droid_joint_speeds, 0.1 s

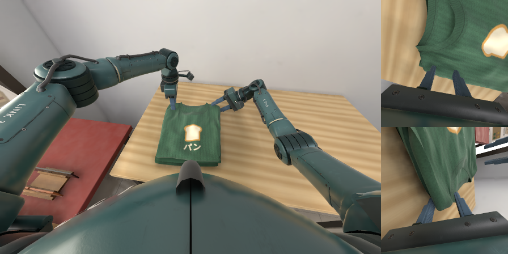R joints 51 15 -19 46 -107 83 11, 625 -139 69, 14 75 -64, 11 63 77, 46. L joints 90 10 -100 52 96 -82 -48, 594 83 118, 0 0 -100, -100 -1 0, 41. Torso joints 399. Base. Head 0 50. Camera 106 0 523, 64 0 -77, 0 -100 0

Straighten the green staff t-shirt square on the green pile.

[0.00, 0.02, 0.01, 0.02, 0.01, 0.02, 0.00, 0.61, 0.00, 0.00, 0.00, 0.00, 0.00, 0.00, 0.00, 0.63, 0.000, 0.000, 0.000, 0.00, 0.00, 0.00]
